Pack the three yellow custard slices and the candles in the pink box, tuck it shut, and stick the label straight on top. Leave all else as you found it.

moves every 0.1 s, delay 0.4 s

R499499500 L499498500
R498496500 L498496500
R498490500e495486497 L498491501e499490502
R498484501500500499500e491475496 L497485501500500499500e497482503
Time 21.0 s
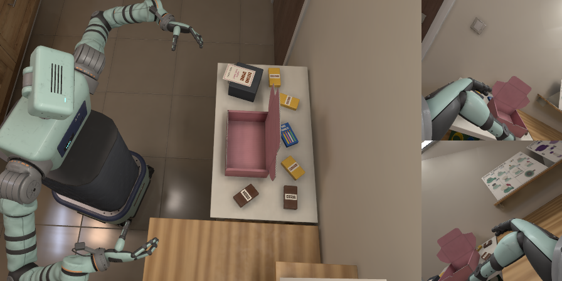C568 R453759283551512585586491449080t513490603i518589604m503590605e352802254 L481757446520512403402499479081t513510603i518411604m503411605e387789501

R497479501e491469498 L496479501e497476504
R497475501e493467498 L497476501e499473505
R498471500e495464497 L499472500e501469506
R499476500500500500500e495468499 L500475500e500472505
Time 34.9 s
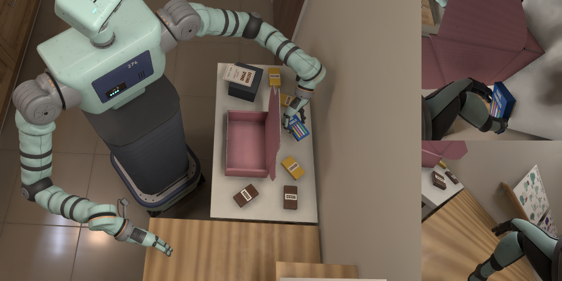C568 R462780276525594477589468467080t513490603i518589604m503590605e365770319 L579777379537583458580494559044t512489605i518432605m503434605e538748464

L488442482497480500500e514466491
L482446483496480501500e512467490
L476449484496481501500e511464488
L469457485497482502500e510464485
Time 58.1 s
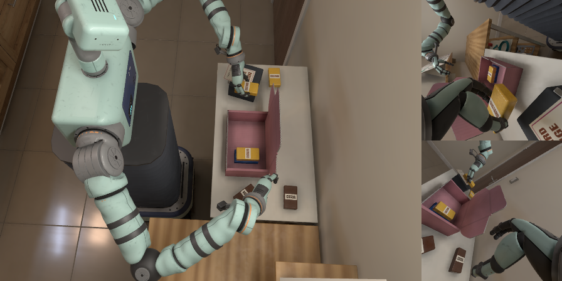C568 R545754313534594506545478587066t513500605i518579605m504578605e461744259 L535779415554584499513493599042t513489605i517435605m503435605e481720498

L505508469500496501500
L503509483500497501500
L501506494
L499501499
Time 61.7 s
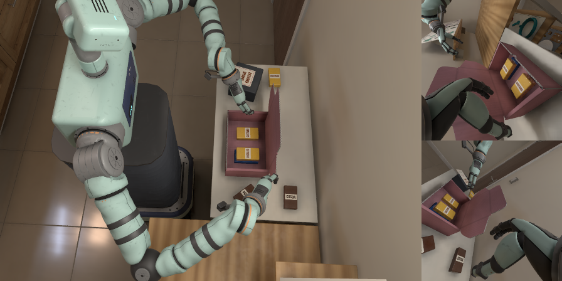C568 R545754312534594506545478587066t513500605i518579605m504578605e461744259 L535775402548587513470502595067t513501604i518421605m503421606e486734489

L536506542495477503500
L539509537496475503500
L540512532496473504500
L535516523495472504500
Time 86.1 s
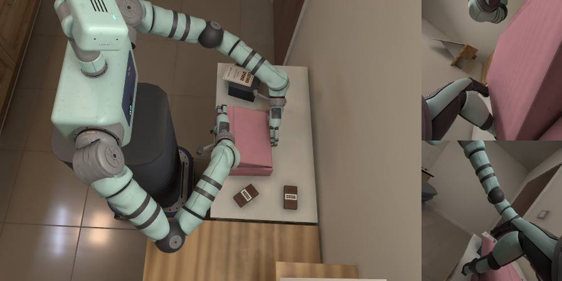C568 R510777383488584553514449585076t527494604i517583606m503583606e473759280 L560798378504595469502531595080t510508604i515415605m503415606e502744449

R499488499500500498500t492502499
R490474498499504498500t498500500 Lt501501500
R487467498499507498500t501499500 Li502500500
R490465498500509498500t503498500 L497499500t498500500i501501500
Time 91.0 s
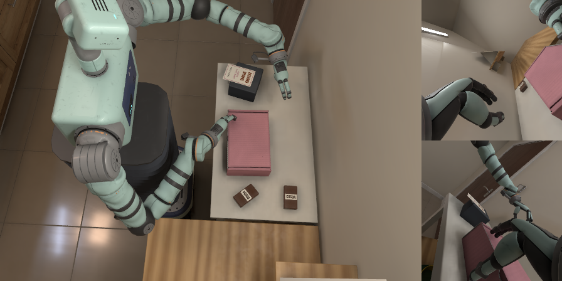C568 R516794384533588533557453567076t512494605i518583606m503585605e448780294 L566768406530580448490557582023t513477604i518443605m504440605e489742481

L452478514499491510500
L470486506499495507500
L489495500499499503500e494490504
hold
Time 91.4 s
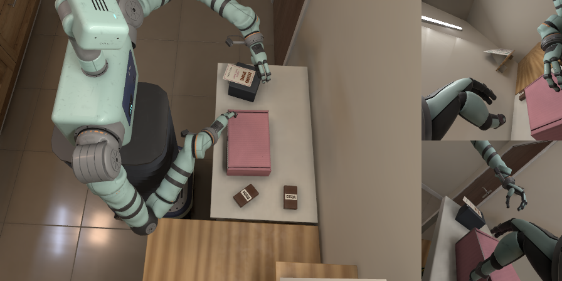C568 R517789384533588533557453568077t513495605i518584606m503585605e450779294 L544757416523581447470558575032t513483604i518438605m503438605e472731502

hold
hold
L499502502500498501500
L502510507500494501500
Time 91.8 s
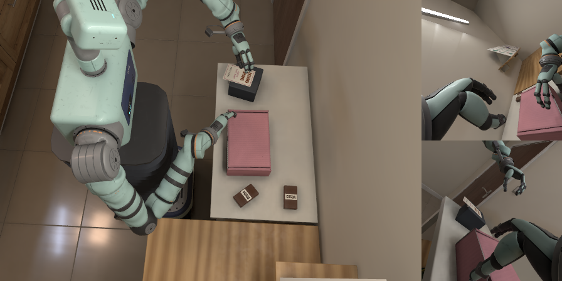C568 R516788384533588533557453568077t513495605i518584606m503585605e450779294 L531751420521583448458556571032t513483604i518438605m503438605e462719509

L505521515500488502500e490508503
L507531523500483503500e486511504
L505536530499480503500e482509505
L500538534497478501500e478510506
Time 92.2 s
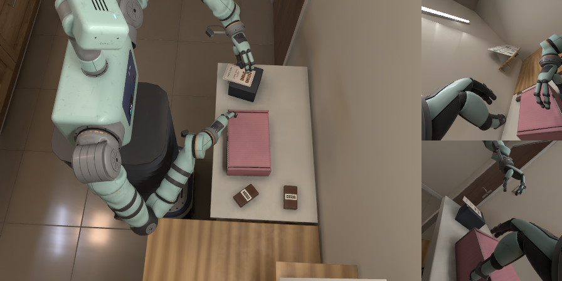C568 R517788384533588533557453568077t513495605i518584606m503585605e450779294 L532752421520583448457556571032t513483604i518438605m503438605e462719509

L491537534495480499500
L481533531492484498500
L474529526491488497500
L469523519490493497500
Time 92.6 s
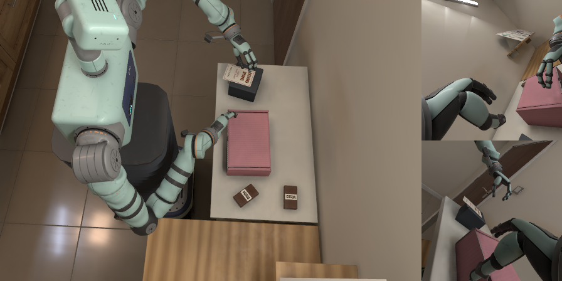C568 R517789384533588533557453568077t513495605i518584606m503585605e450780294 L535765431529583453439554558032t513483604i518438605m503438605e456723511

L466516512490498498500e478502502
L467511506490501499500e480504501
L472507502492502500500e485502501
L482503500496502500500
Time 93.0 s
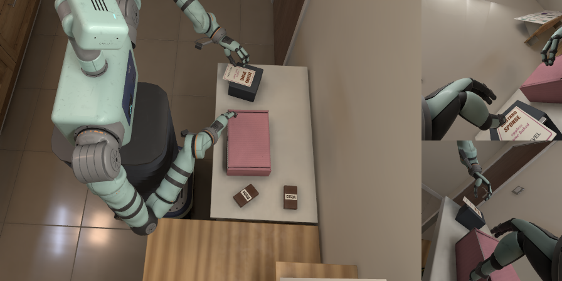C568 R516788384533588533557453568077t513495605i518584606m503585605e450779294 L528780444543577452429561534032t513483604i518438605m503438605e443726513

L492499499498501500500
L498498498
hold
hold
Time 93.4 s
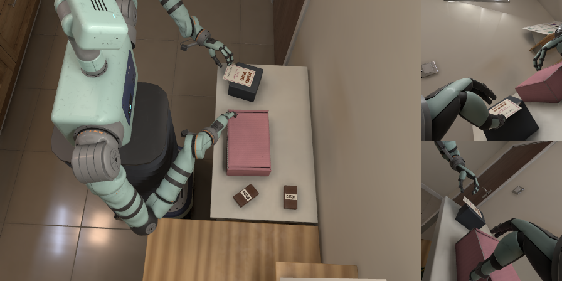C568 R516789384533588533557453568077t513495605i518584606m503585605e450780294 L515786448544568442429566524032t513483604i518438605m503438605e435727514

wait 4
L499497498
hold
L498498499
hold
L500501498
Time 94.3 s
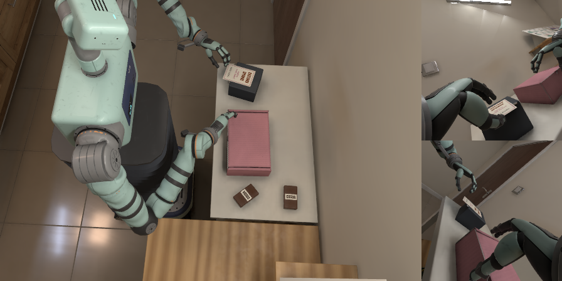C568 R517789384533588533557453568077t513495605i518584606m503585605e450780294 L513786448544567440429567524032t513483604i518438605m503438605e434727514

L504506497
L508509496501499499500
L511509495
L513507495
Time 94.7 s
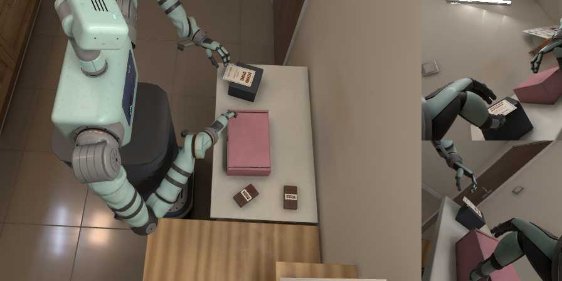C568 R517789384533588533557453568077t513495605i518584606m503585605e450780294 L513786448544567440429567524032t513483604i518438605m503438605e434726514

L512503495
L509500495
L504499497
L501498499500500500500
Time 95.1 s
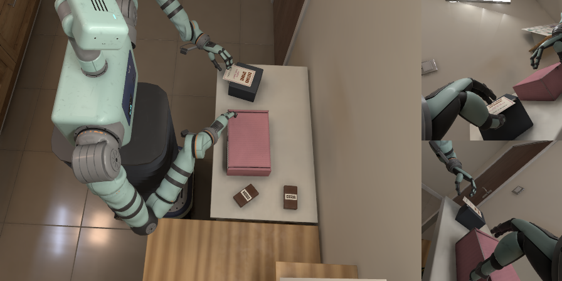C568 R517789384533588533557453568077t513495605i518584606m503585605e450780294 L516790446545567441430567524032t513483604i518438605m503438605e436732513

hold
L499499499
Rt500503500i499498500m500496500 Lt500496500i500504500m500504500
Rt500509500i499492500m500490500 Lt500495500
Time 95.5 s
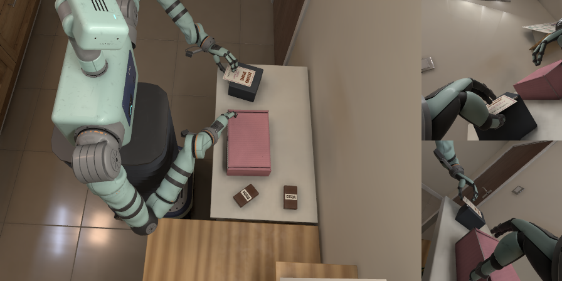C568 R517788384533588533557453568077t513495605i518584606m503585605e450780294 L521792445545567441430567524032t513483604i518438605m503438605e438736511

Rt500511500i500490500m500488500 Li500504500m500505500
Rt500510499i500491499m500490500 Lt500496500i500504500m500505500
Rt500502499i500493499m500495500 Lt500496500i500504500m500505500
Rt500503500i500498500m500497500 Li500504500m500505500
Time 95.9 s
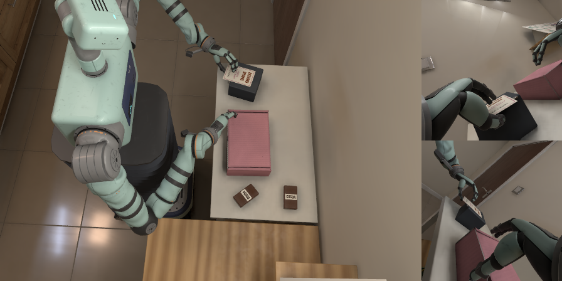C568 R517789384533588533557453568074t513496605i518583606m503583605e450780294 L521792445544567441430567524029t513482604i518440605m504439605e439736511

Rt500503500 Lt500497500i500504500m500505500
Rt500508500i500497500m500497499 Lt500497500i500504500m500505500
Rt500501500i500500499m500499500 Lt500496500i500505500m500505500
Ri500499500m500501500 Lt500496500i500505500m500505500
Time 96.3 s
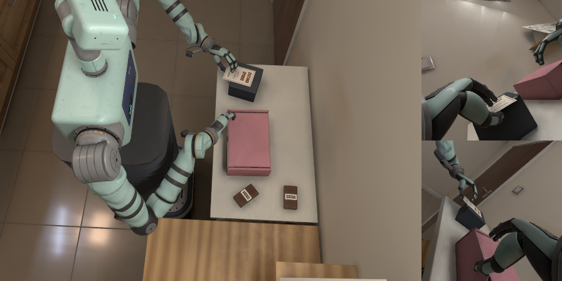C568 R517788384533588533557453568053t513506604i518572605m503572605e450780294 L521792445544567441430567524020t513477604i518444605m504445605e439736511

Rm500501500 Lt500496500i500505500m499500500
Lt500501500i500505500m500500499
Li500505500
Li500505500
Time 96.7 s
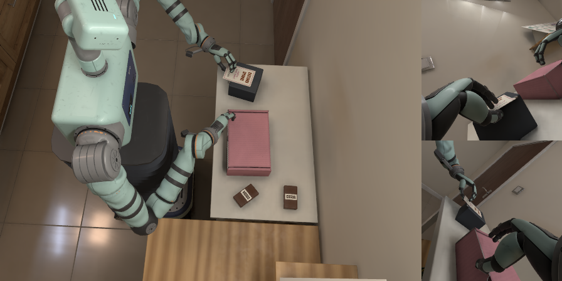C568 R517789384533588533557453568047t513510605i518570605m503570605e450780294 L521792445544567441430567524011t513473604i518450605m504450606e439736511

Lt500494499i500502499m500503500
Lt500490498i500503498m500503499
R499496497499500500500 L497497500t500491498
R499490491496499502500 L495495500
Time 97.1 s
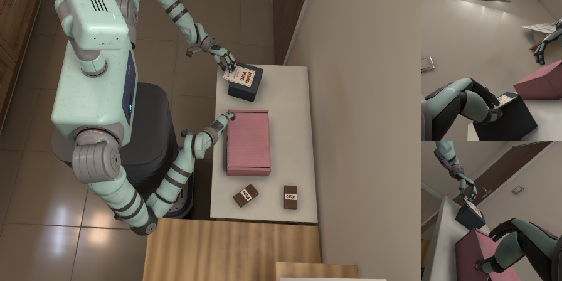C568 R517789384533588533557453568050t513508605i518571606m503570605e450780294 L521792445544567441430567524008t513473605i518455606m503449605e439736511

R500485485494497504500 L492492502t500497499i499504498m500504499
R501482482492496506500 L488487503t501497499i499506498m500504499
R502480480491497506500 L486482503t501498500i499504499m500502500
R505481477490497506500 L488476502t501499500i500502499
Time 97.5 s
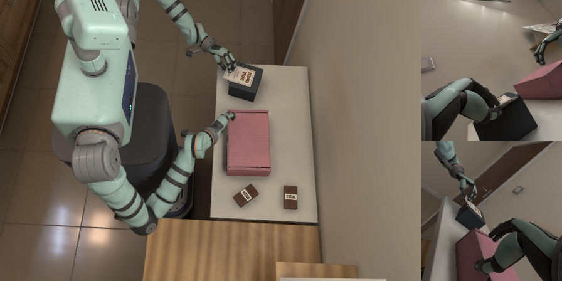C568 R517788384533589532557454568050t513508605i518571606m503570605e450780294 L521791445545567441430567524003t513468604i518456605m503450605e438735511

R509483475490496506500 L491470501499498499500t501497499i500503498
R513485475491496505500 L494466500497494498500t501496498i500504498m500501499
R515488475492497504500 L496467494496492498500t501494498m500502499
R516490476493497504500 L500474483496492497500t501493498i499505498
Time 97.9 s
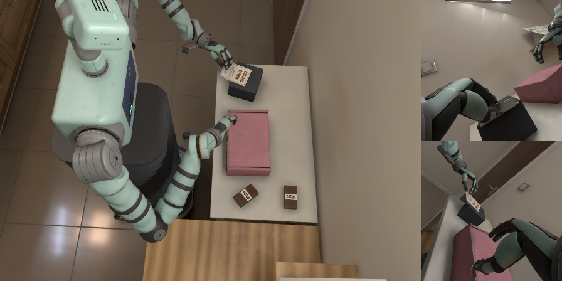C568 R517781376525594523557467575050t513508605i518571606m503570605e460773288 L516787446545567441430567524000t513467603i517457604m503453604e435730513

R518492476494497504500 L505483472496493497500t501492497i499506497m500502499e496530494
R519493476495498504500 L509491462497494498500t501496499i500504499m500501500e510540490
R520495476496498504500 L510496456498496498500t501495498i500505498m500502499
R520497476497498504500 L510498454498496499500t502494498i500506498
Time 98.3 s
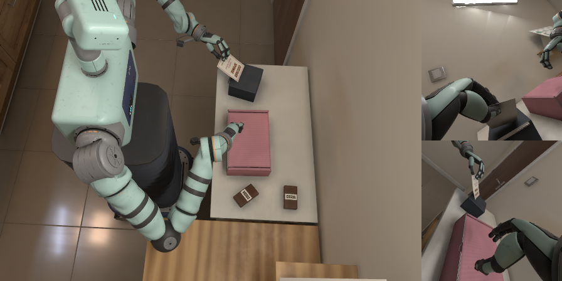C568 R523776365517598510555482582050t513508605i518571606m503570605e471761280 L514773446550565442429569516000t513467603i518458604m503454604e430722515

R520497476499498504500e504490495 L511497454498496499500t501492497i499507497m500503499
R519497476500498504500e503492497 L510497454499496499500t502491497
R517498478500498503500 L510497455499496499500
R515498481500499503500 L510498455498496498500
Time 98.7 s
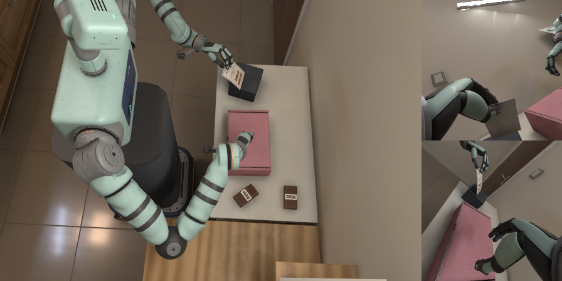C568 R531773354510599503552492585050t513508605i518571606m503570605e476751275 L518769431557560444431572506000t513466603i518458604m503454604e433737511

R513499483500500503500 L510498455498496498500i500507497
R511499485500500502500 L510497455498496499500t502491497
R508499489500499501500 L511497456498496499500
R504499495 L511497456498495498500e516527449
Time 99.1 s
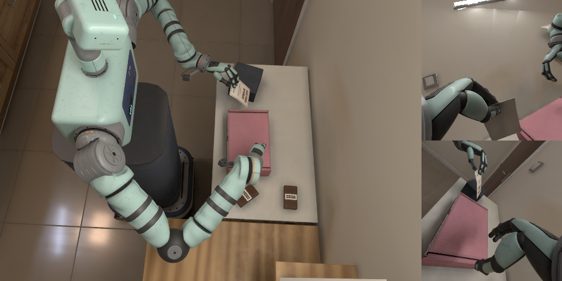C568 R540773344504600503550496587050t513508605i518571606m503570605e477747273 L523768411562558447431573499000t513466603i517458604m503455604e447755500

L509497458498496499500e512523449
L508497461498496499500
L507497470
L503498485499499499500
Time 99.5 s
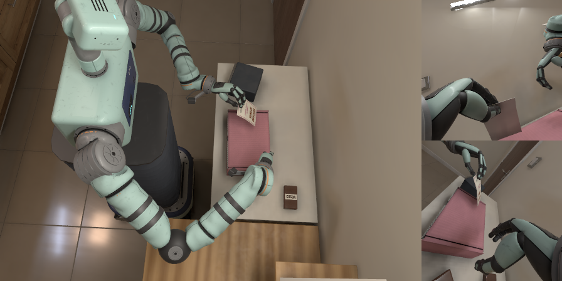C568 R545773338500600503549497587050t513508605i518571606m503570605e479745272 L529768391567555449433574492000t513466603i518458604m503455604e457770480

Lt501492498i499506498
Lt501495498i499505498
hold
hold
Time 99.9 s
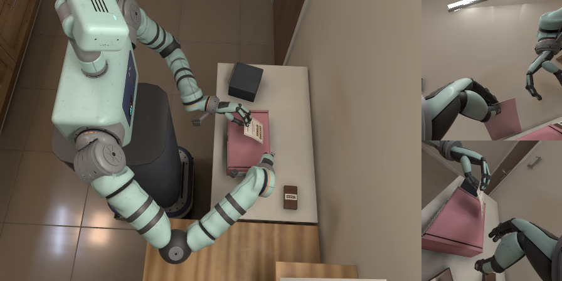C568 R545773337500600503549497587050t513508605i518571606m503570605e479745272 L533767373570552452435575487000t513466603i518458604m503455604e462778460

Lt501494498
L499499502
L499499503
L499499502
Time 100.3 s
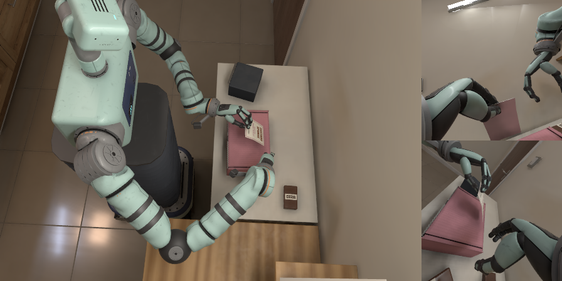C568 R545773337500600503549498587050t513508605i518571606m503570605e479745272 L534767373571552452436575486000t513467604i517458604m503455604e462778459

hold
hold
L506501500499500505500
L512504500497500509500
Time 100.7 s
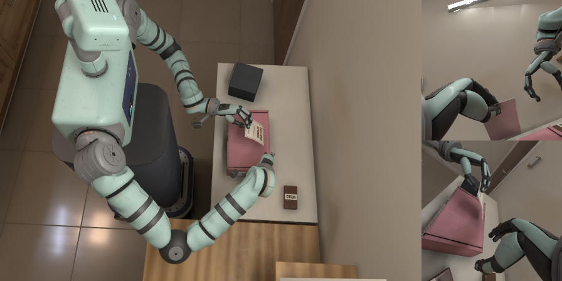C568 R545773337500600503549498587050t513508605i518571606m503570605e479745272 L534767373571552452436575486000t513467604i517458604m503455604e462778460

L511504501497500508500
L508503501498500506500
L503504501
L499506501
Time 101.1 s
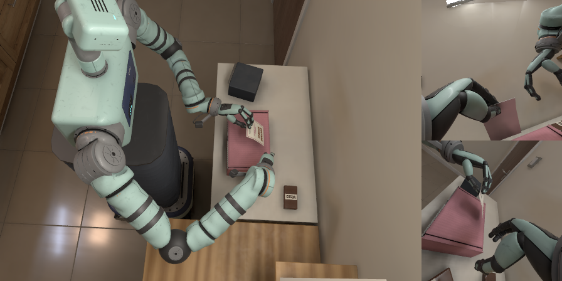C568 R545773337500600503549498587050t513508605i518571606m503570605e479745272 L536769373567555451431570485000t513467604i517458604m503455604e464777459

L497508501
R499499504 L495509501
R500505520 L487513501500500501500
R501511538 L480517501500500502500
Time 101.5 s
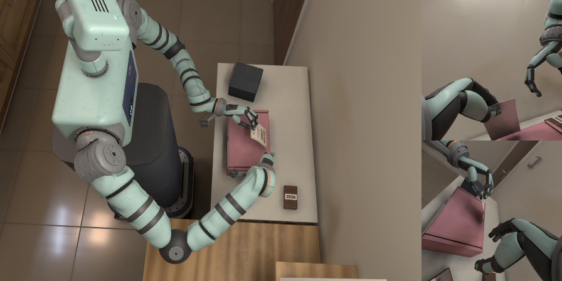C568 R545773337500600503549498587050t513508605i518571606m503570605e479745272 L539771373564558450427566483000t513467604i517458604m503455604e466776459

R501513547 L482518501500500502500
R501513548500500500500 L488516501499500502500
R502514545 L491515501
R501515541e509513532 L493513501
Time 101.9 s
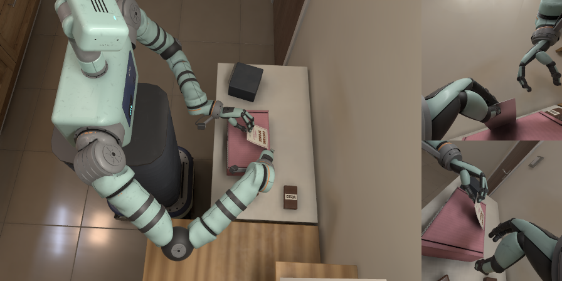C568 R546775343500600503549498587050t513508605i518571606m503570605e480746274 L535777373563559450426565483000t513467604i517458604m503455604e462778460

R500518532e504514528 L496506500
R499520524
R499518514 L498499500
R499513505
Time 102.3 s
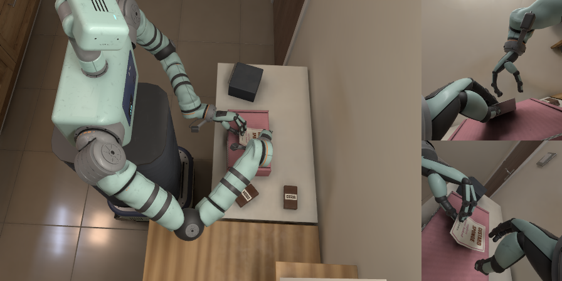C568 R547782363499600502549498587050t513508605i518571606m503570605e487750288 L530785373562560449425564483000t513467604i517458604m503455604e456780460

R499506500
R498504499 Lt502492497
Lt502490497i500505498
Lt502489496i500506497m501503498
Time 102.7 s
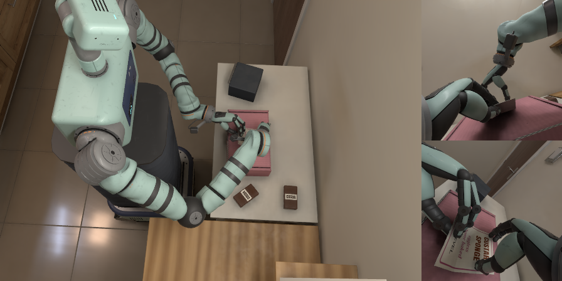C568 R547790372500600503549498587050t513508604i518571606m503570605e488756297 L529786373562560449425564483000t513467604i517458604m503455604e455780460

Lt501492497i500505498m500502499
R499504499 Lt500498499i500502499m500501499
L499499501t500501500i499500500m500499500
Lt500502500i500499500m500498500
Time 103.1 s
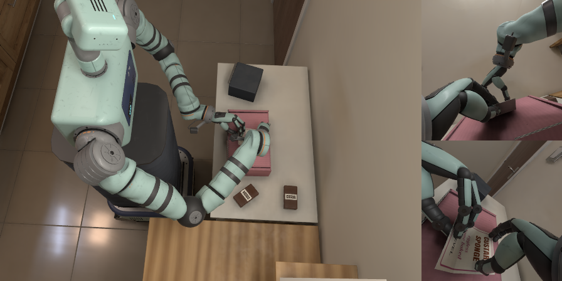C568 R547791372499600502549499587050t512508604i518571606m503570605e488756298 L529786373562560449425564483000t513467604i517458604m503455604e455780460

Rm500501501 L499500500t500502500i500498500m500497500
Rt501501501 Lt500502500i500497500m500497500
R499504499 L497499500t500506500i500492501m500494501
L496498500t501510500i500488501m500491501
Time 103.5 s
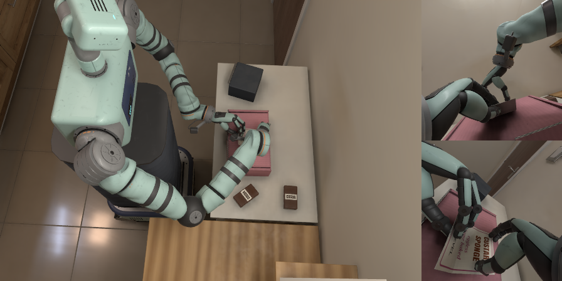C568 R547791372499600502549499587050t512507604i518571606m503570605e488756298 L529786373562560449425564483000t513468604i517458604m503455604e455780460

Rt501502500 L495498500t501511500
Rt500503500i500499500m500499500 L493497500t502509500
Rt500509499i500496499m500498499 L490496500t503507500i500497500
Rt499514499i500492499m500496499 L489495500
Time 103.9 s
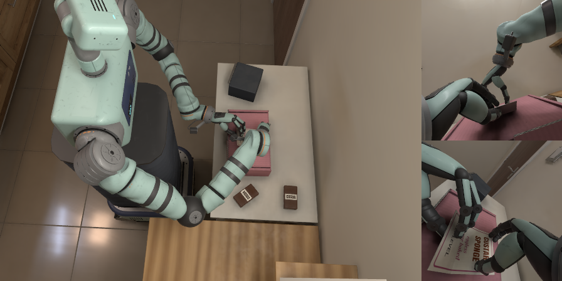C568 R547791373500600502549498587050t513507605i518571606m504570605e488756298 L529787373562560449425564483009t511473604i517453605m503450604e455780460

Rm500497500 L490494500
Rt499507499i500498500m500499500 L494496501t500499500
Rt499503500i500502501m500501501 Lt499496500
Rt499495500i500507500m500504500 Lt499495500
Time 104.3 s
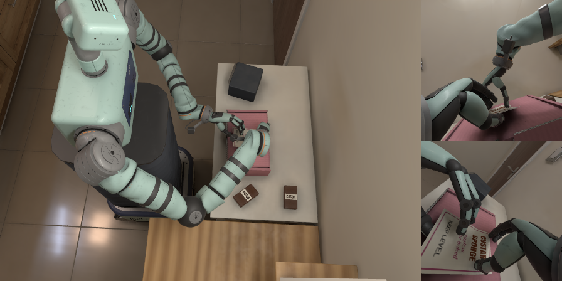C568 R547791373500600502549498587047t514510605i518568605m504569605e488756298 L526786373562560449425564483024t513481604i517444605m503444605e453781460

Rt499494501i500508501m500505501
Rt498494500i500509500m500506501
Rt498494500i500506500 L499498500
R499502498 L498493507
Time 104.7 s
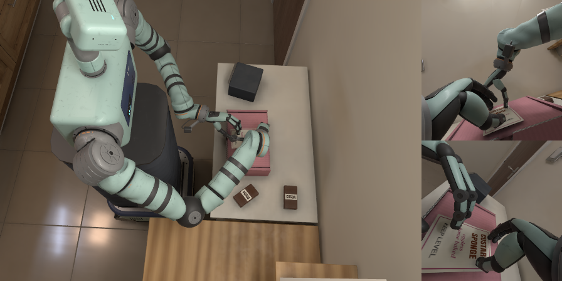C568 R547791372500600502549498587040t514512604i518564605m504567605e488756298 L524785373562560449425564483025t513481604i517444605m503444605e452781461

R499500498i500501500m500504501 L497484519
R499495499t498496500i500498500 L499479531501501500500
R499488499i500497500m499504501 L503480537500502500500
R493483500t500501500m499500500 L507482542500504500500
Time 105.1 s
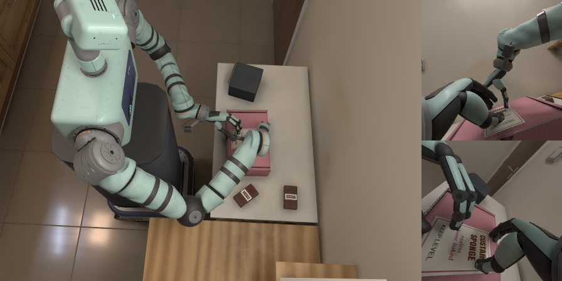C568 R547791373500600502549498587049t513509604i518573605m504570605e488756298 L524784374562560449425564483022t513478604i517444605m503444605e452781461

R481483501t501503500m500498499 L510485545500506500500e504466550
R473488501 L512487547500507500500e501460550
R470495500 L513487547500508499500e498456546
R472503500m500499500 L514487547500508499500e493455540
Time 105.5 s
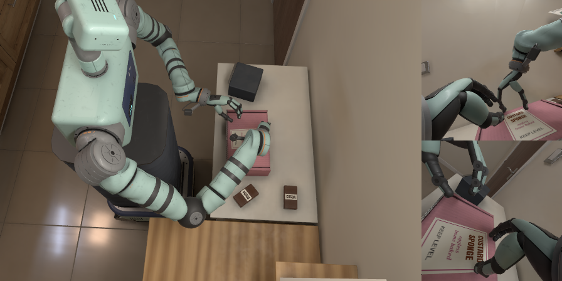C568 R547788372500600503549498587055t512505604i518571605m503574606e488755297 L525777388560560448424563485022t513478604i517444605m503444605e452776473

R478508500 L514488547500507500500e489459532
R486511499 L510491536500505500500
R493512499 L504495516
R498511499 L501498503
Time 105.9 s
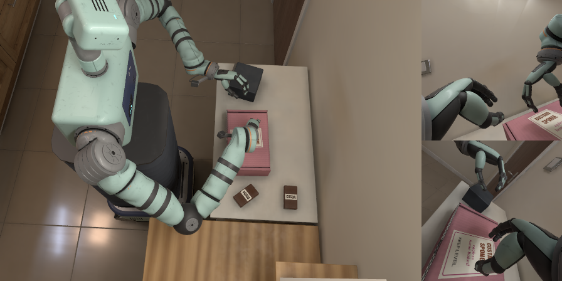C568 R535784373500600503549497587051t512507604i518571605m503571605e485756292 L530771409554560441423564494022t513478604i517444605m503444605e453758495

R499509499 L500499499500500500500
R499506499
hold
hold
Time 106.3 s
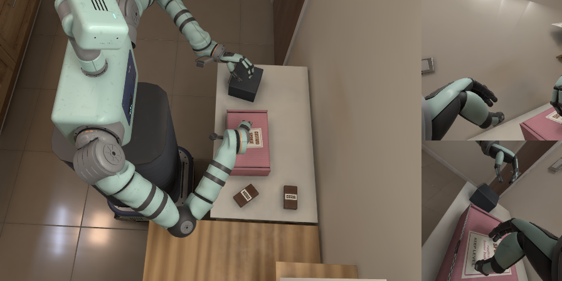C568 R530790373500600503549498587050t512508604i518571605m503571605e481759291 L534768421550560438423563499022t513478604i517444605m503444605e449746505

hold
hold
Rm501500501
L500498498
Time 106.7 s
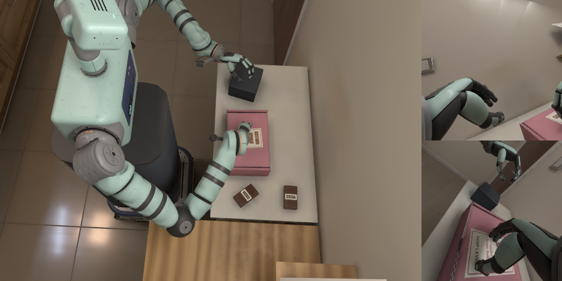C568 R530791373500600503549498587050t512508604i518571605m503571605e480760291 L534768421550560438423563499022t513478604i517444605m503444605e449746505

L500498497
Rt501501501
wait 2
R499492499t501494500i500505500m500507501 L499495499t500506500i500493500m500493500
R499482498t501487500i500511500m500514501 L499492499t500512500i500487500m500487500
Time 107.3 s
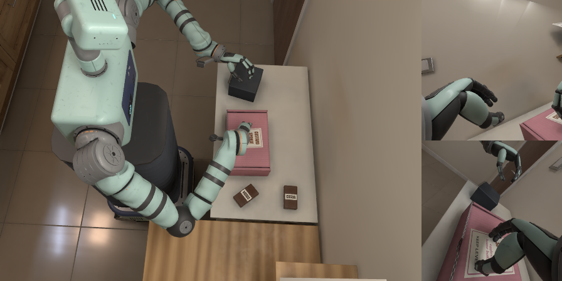C568 R530791373500600503549497587050t513508604i518571605m504571605e480760291 L534768421550560438423563499022t513478604i517444605m503444605e449746505

R499475495500501500500t500487499i500512500m500513500 L499490499t500517500i500483500m500483500
R499474488500502500500t499492499i500508500m500507499 L499489500t500519500i500482500m500482500
R499475474500504500500e497489480 L498488499t500517500i500484500m500484500
R498476462500506500500e490488472 L498488499
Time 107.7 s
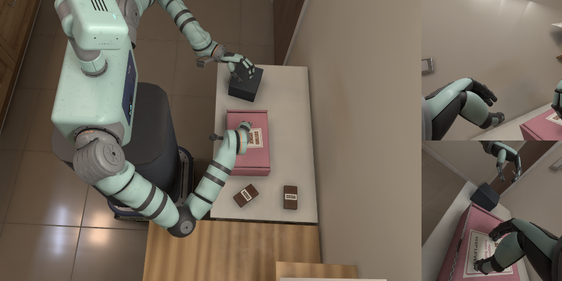C568 R530789373500600503549498587055t513506605i518573605m504574606e481760291 L534767420550560438423563499027t513481604i517441605m503441605e450745505

R498477455500508500500e486485467 L499490499
R498477453500508500500 L499492498
R498478454500508501500
R499478455500508501500
